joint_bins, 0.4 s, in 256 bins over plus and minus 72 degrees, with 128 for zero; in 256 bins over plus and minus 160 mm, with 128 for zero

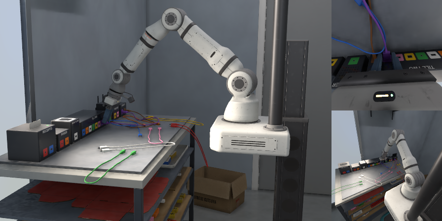R joints 8 44 97 9 19 -17, 704 -81 50, 36 0 -93, -1 100 0, 27. Torso joints 546. Base. Camera -19 1758 434, 22 -96 -17, -97 -23 0

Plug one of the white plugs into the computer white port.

125 114 132 125 138 130 62 128 128 128 128
